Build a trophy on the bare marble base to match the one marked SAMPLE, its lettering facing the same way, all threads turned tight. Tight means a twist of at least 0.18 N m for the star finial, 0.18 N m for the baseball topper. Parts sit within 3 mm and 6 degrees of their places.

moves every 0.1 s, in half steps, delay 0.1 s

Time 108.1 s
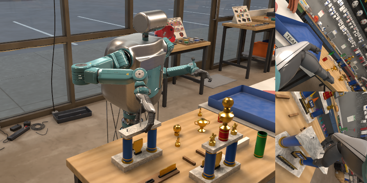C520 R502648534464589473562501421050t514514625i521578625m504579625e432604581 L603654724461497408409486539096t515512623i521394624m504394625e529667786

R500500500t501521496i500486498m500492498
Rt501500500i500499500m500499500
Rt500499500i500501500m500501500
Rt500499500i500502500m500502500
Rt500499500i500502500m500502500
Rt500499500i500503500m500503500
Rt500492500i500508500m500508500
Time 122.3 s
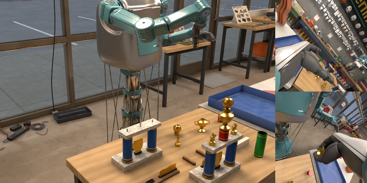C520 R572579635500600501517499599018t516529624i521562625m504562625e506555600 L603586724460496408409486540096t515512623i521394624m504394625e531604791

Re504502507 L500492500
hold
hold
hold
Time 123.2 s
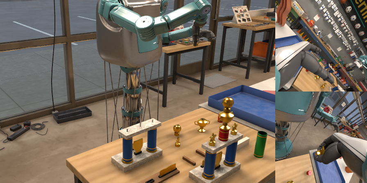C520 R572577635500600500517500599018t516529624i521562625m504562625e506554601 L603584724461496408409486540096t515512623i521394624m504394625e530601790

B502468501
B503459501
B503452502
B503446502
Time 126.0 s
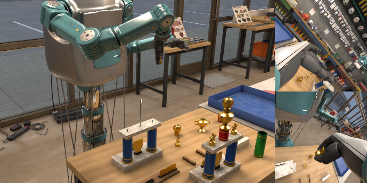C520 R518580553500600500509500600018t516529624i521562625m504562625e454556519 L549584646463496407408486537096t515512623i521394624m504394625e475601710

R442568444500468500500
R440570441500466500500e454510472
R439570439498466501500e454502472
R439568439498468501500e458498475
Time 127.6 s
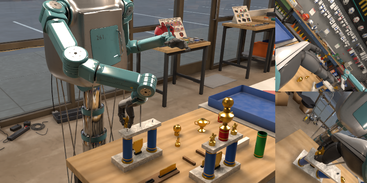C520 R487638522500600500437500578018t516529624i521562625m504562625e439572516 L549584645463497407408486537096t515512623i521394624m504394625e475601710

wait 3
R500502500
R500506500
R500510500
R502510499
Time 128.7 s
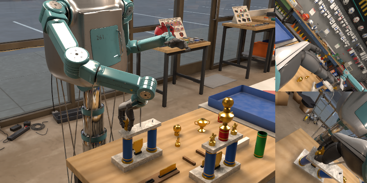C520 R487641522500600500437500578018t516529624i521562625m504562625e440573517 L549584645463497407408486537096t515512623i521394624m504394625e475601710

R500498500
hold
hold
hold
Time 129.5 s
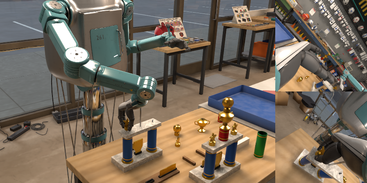C520 R487641522500600500437500578018t515529624i521562625m504562625e440573517 L549584645463497407408486537096t515512623i521394624m504394625e475601710

R503502501
hold
R501502502
hold
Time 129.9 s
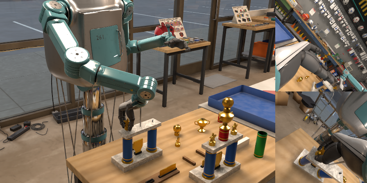C520 R487641522500600500437500578018t515529624i521562625m504562625e441573517 L549584645463497407408486537096t515512623i521394624m504394625e475601710

R498502501
R498502501
R497502499
hold
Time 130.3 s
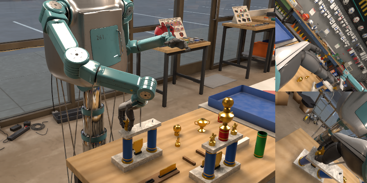C520 R487642523500600500437500578018t515529624i521562625m504562625e440573517 L549584645463497407408486537096t515512623i521394624m504394625e475601710

R498500496
R501500497
R503500496t502515496i500492498
R504500498
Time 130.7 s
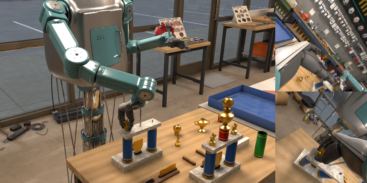C520 R487642522500600500437500578018t515529624i521562625m504563625e440573517 L549584645463497407408486537096t515512623i521394624m504394625e475601710

R504500500
R503500501
R501500502
R499500503
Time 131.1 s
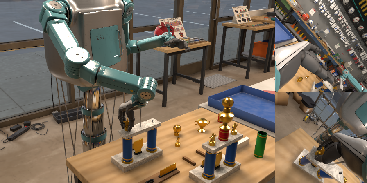C520 R487642522500600500437500578018t516530624i522563626m504563625e441573517 L549584645463497407408486537096t515512623i521394624m504394625e475601710

hold
hold
R499500498
R499502498
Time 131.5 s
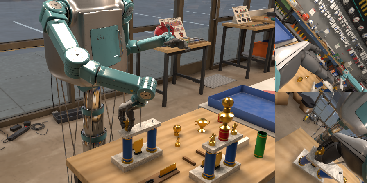C520 R487642522500600500437500578018t516530624i522563626m504563625e440573517 L549584645463497407408486537096t515512623i521394624m504394625e475601710

R499504498
R500506500
R500506500
hold
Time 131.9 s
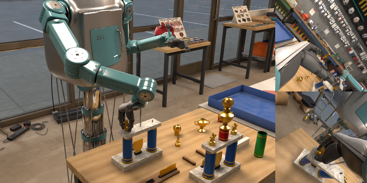C520 R487643522500600500437500578018t516530624i522562626m504563625e441573518 L549584645463497407408486537096t515512623i521394624m504394625e475601710

Rt501512496
Rt501511496m500495498
Rt501509498i499493498
R500502500500516500500t501511497i499492497
R500502500500552500500t501513496i499491497m500494498
R500502500500582500500t502514496
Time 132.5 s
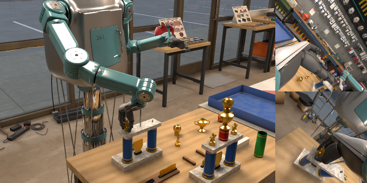C520 R487643522500600500445500584018t516529624i522562625m504563625e440574517 L549584646463496407408486537096t515512623i521394624m504394625e475601710

R500502500500594500500
R501500502500598500500e408512475
R501500502501598497500
R503502501501598497500
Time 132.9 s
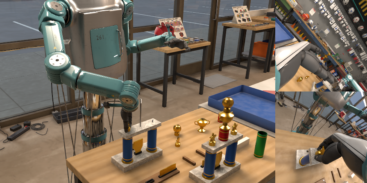C520 R487643523499600500511501599018t516530624i522562625m504563625e424577512 L549584645463496407408486537096t515512623i521394624m504394625e475601710

R502502499500598500500
R502500499500596500500
R502502499500594500500
R502502499501594497500
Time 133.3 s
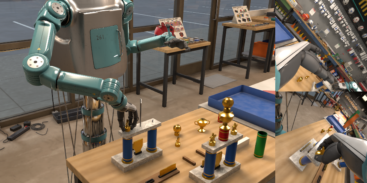C520 R487643523499600500573501568018t517530624i522562625m504563625e405578510 L549584646463496407408486537096t515512623i521394624m504394625e475601710

R503502501501592497500e444526527
R502502499500592500500e454550546
R502502499500596500500
R504500498499588498500t500514496
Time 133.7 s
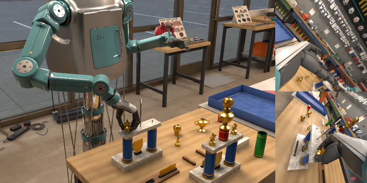C520 R487643523499600501600501506018t517530624i522562625m504563625e394582515 L549584645463497407408486537096t515512623i521394624m504394625e475601710

R501500497499554498500
R501500497499520498500
R501500497498504501500t500512497i499492498m501496499
Rt500513496m501495498
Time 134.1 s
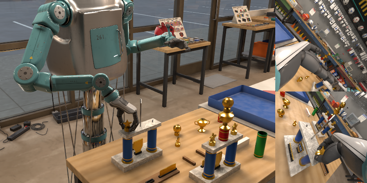C520 R488643523501600501596500473018t517529624i522562625m504563625e391590523 L549584646463496407408486537096t515512623i521394624m504394625e475601710

Rt500514496i499491497
Rt500510497i499494498m500496499
Rt500503500i500498500m500499500
Rt500499500i500501500m500501500
Rt500499500i500502500m500502500
Rt500499500i500502500m500502500
Rt500498500i500502500m500503500
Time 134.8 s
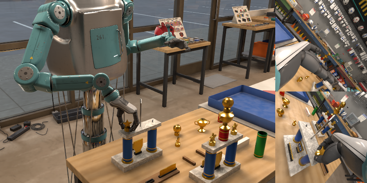C520 R488643523500600500596500473022t517527625i521564626m504564625e392590523 L549584645463497407408486537096t515512623i521394624m504394625e475601710

Rt499494500i500507500m500507500
Rt499487500i500512500m500511500
Rt499488500i500514500m500513500
Rt499492500
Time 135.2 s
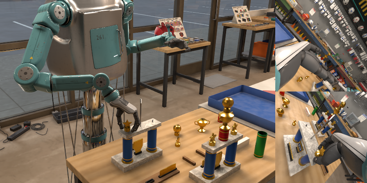C520 R488643523500600500596500473040t516519625i522573626m504573625e392590523 L549584645463497407408486537096t515512623i521394624m504394625e475601710

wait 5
Rt500501500
hold
R500498500
R500494500
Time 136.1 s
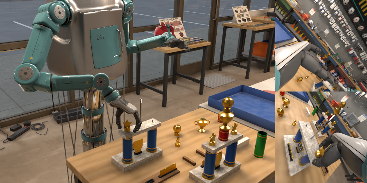C520 R488643523500600500596500473051t515514625i522580626m504580625e392590523 L549584645463497407408486537096t515512623i521394624m504394625e475601710

R500490500
R500488500
R501484497
R501480497
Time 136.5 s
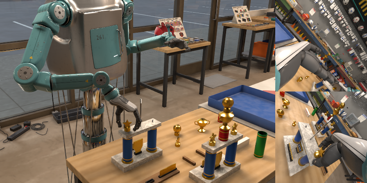C520 R488640523500600500596500473051t515514625i522580626m504580625e392590522 L549584645463497407408486537096t515512623i521394624m504394625e475601710

R499480498
R500482500
R502490504
R505498506
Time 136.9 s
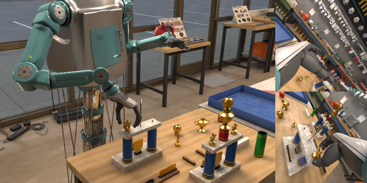C520 R488636523500600500596500473051t515514625i522580626m504580625e392588521 L549584645463497407408486537096t515512623i521394624m504394625e475601710

R519500506
R529500503
R533500508
R533500512
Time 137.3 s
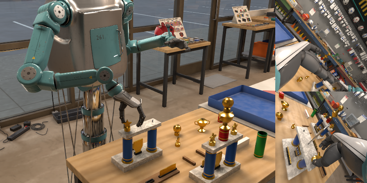C520 R492636524500600500596500473051t515514625i522580626m504580625e395590521 L549584645463497407408486537096t515512623i521394624m504394625e475601710

R534500505
R535500493
R527500479
R518500470
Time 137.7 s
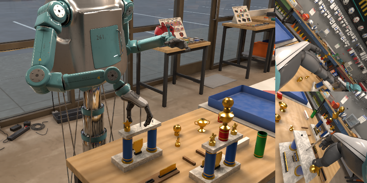C520 R499636524500600500596500473051t515514625i522580626m504580625e403592523 L549584645463497407408486537096t515512623i521394624m504394625e475601710

R506500463
R492500463
R479500468t497501500
R468500478t497500499
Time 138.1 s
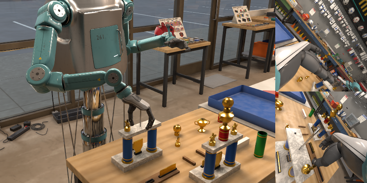C520 R500636517500600500596500473050t517515625i522580626m504580625e404590521 L549584645463496407408486537096t515512623i521394624m504394625e475601710

R463502494t496499499
R462502509
R469502523t498496500
R481502532
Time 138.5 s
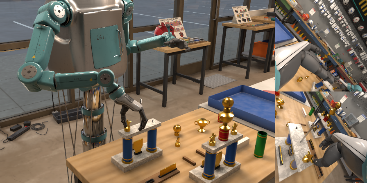C520 R492636516500600500596500473048t513517624i522580626m504580625e397588520 L549584645463497407408486537096t515512623i521394624m504394625e475601710

R496500536t501495501
R508500537
R521500532t503496501
R532500522t504499500
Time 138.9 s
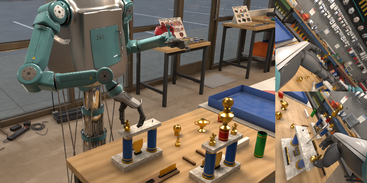C520 R492637524500600500596500473053t511512624i522580626m504580625e396590522 L549584645463497407408486537096t515512623i521394624m504394625e475601710

R537500506t505501500
R537500492
R529500478t504505500
R519498468
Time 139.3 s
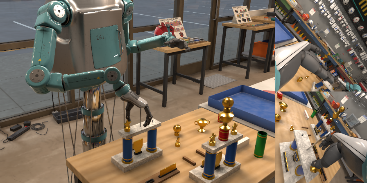C520 R499637524500600500596500473056t516509625i522580626m504580625e403592523 L549584645463497407408486537096t515512623i521394624m504394625e475601710

R506498463t500506500
R492500463t498506499
R479502468t497505499
R468502478t496502500
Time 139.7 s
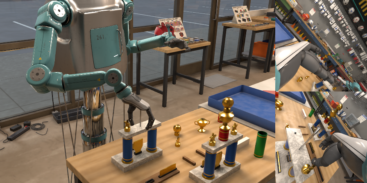C520 R500636517500600500596500473049t519516624i522580626m504580625e404591521 L549584645463496407408486537096t515512623i521394624m504394625e475601710

R463502494t495500500
R465502507t496497500
R479502507t497496500
Rt499495501
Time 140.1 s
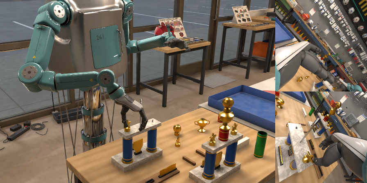C520 R493637516500600500596500473046t514519624i522580626m504580625e397589520 L549584645463497407408486537096t515512623i521394624m504394625e475601710

Rt500495501
Rt500495501
Rt501495500
hold
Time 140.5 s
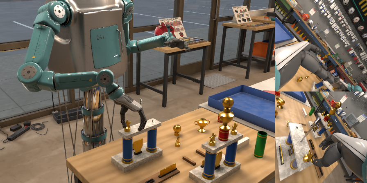C520 R493637516500600500596500473050t513515625i522580626m504580625e396588520 L549584645463497407408486537096t515512623i521394624m504394625e475601710

Rt502496500
Rt502497500
R495500512
R486500525t502498500
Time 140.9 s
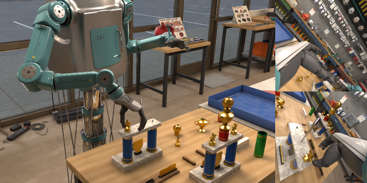C520 R493637516500600500596500473052t514513624i522580626m504580625e396588520 L549584645463497407408486537096t515512623i521394624m504394625e475601710

R491500534t503499500
R500500536
R516500532
R529500526t503500500
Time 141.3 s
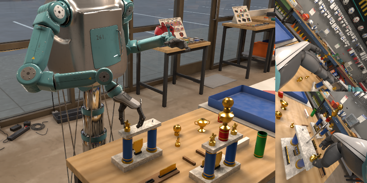C520 R491637523500600500596500473053t514512624i522580626m504580625e395590522 L549584645463497407408486537096t515512623i521394624m504394625e475601710

R535500511
R538500499t503503500
R532498484t502504500
R524500472t501505500
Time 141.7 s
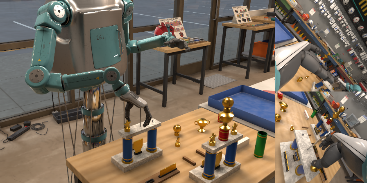C520 R499637525500600500596500473055t517510624i522580626m504580625e402593524 L549584645463497407408486537096t515512623i521394624m504394625e475601710

R511500465t500506500
R499500462
R483500466t498504500
R471500474t496502500
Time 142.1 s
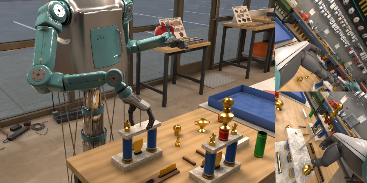C520 R500637518500600500596500473050t519515624i522580626m504580625e405591522 L549584645463496407408486537096t515512623i521394624m504394625e475601710

R465502489
R463502503t496498500
R468502516t497497500
R475502526t498495500
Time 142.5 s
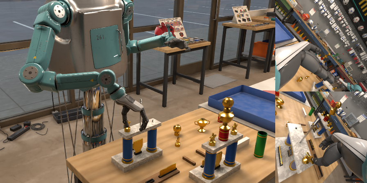C520 R493637516500600500596500473046t515519624i522580626m504580625e398589520 L549584645463497407408486537096t515512623i521394624m504394625e475601710

R489502535
R501500538t501494501
R516500535
R527500526t503496500
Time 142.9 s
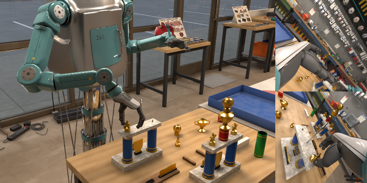C520 R491637523500600500596500473052t511513624i522580626m504580625e395590522 L549584645463497407408486537096t515512623i521394624m504394625e475601710

R535500511t504499500
R538498499t505501500
R535498484t505504500
R526500473t503506500
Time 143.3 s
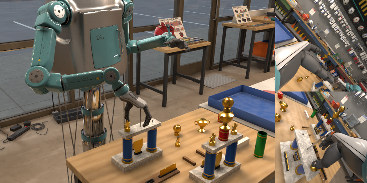C520 R498637525500600500596500473057t515508625i522580626m504580625e402593524 L549584645463497407408486537096t515512623i521394624m504394625e475601710

R511500465t501507500
R499500462t499507500
R484500465
R471500474t496503499
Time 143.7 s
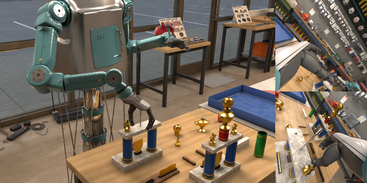C520 R500637518500600500596500473050t519515625i522580626m504580625e405592522 L549584645463497407408486537096t515512623i521394624m504394625e475601710

R465502489
R462502501t496498500
R465502516t497496500e466492495
R476502528t498494501
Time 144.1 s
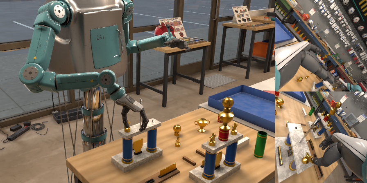C520 R493637516500600500596500473046t515519624i522580626m504580625e398589521 L549584645463497407408486537096t515512623i521394624m504394625e475601710

R489502535t499494501
R501500538t500494501
R500500534t502495500
R492500524
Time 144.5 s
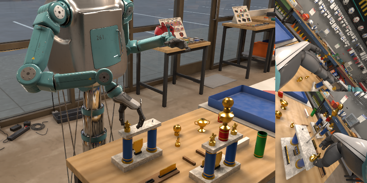C520 R491637523500600500596500473052t511513625i522580626m504580625e395590522 L549584645463497407408486537096t515512623i521394624m504394625e475601710

R484500508t504499500
R482502496t502501500
R487502493500482500500t501502500
R494500497500460500500t500502500
